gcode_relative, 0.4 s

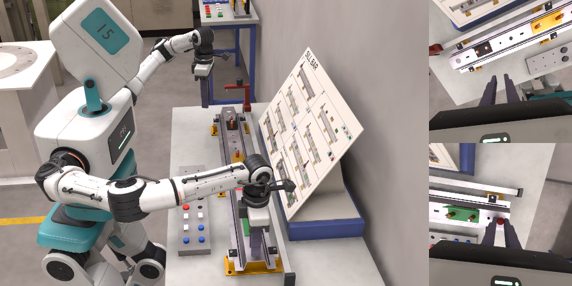R 585 -248 107, 0 0 -100, 24 -97 0, 20. L 337 350 213, 0 0 -100, 0 -100 0, 22. Base. Camera 648 -1070 982, -16 82 -55, 98 18 -3

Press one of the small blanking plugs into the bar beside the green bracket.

T1 G91 G1 X0.8 Y0.2 Z-17.8 A0.0 B0.0 C0.0 S0.0
